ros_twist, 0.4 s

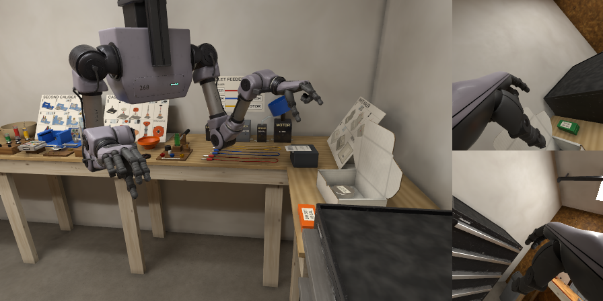R 475 -277 239, 72 -2 -70, 70 3 71, 75, tips 15 2 125, 25 92 125, 5 92 125, -11 40 66, -27 38 60. L 529 292 337, 65 4 -76, -76 -5 -65, 62, tips 15 6 124, 25 -99 125, 5 -43 74, -11 -40 66, -27 -38 59. Base. Camera 1057 -481 535, -73 59 -35, 63 77 -2

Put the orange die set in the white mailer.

right_twist: {linear: {x: 0.000, y: 0.000, z: 0.000}, angular: {x: 0.00, y: 0.00, z: 0.00}}
right_gripper: {position: 0.075}
right_thumb: {thumb_x: 0.000, thumb_y: 0.000, thumb_z: 0.000}
right_index: {index_x: 0.000, index_y: 0.000, index_z: 0.000}
right_middle: {middle_x: 0.000, middle_y: 0.000, middle_z: 0.000}
right_ring: {ring_x: 0.000, ring_y: 0.000, ring_z: 0.000}
right_little: {little_x: 0.000, little_y: 0.000, little_z: 0.000}
left_twist: {linear: {x: 0.000, y: 0.000, z: 0.000}, angular: {x: 0.00, y: 0.00, z: 0.00}}
left_gripper: {position: 0.062}
left_thumb: {thumb_x: 0.000, thumb_y: 0.000, thumb_z: 0.000}
left_index: {index_x: 0.000, index_y: 0.000, index_z: 0.000}
left_middle: {middle_x: 0.000, middle_y: 0.000, middle_z: 0.000}
left_ring: {ring_x: 0.000, ring_y: 0.000, ring_z: 0.000}
left_little: {little_x: 0.000, little_y: 0.000, little_z: 0.000}
cmd_vel: {linear: {x: 0.027, y: 0.165}, angular: {z: 0.464}}
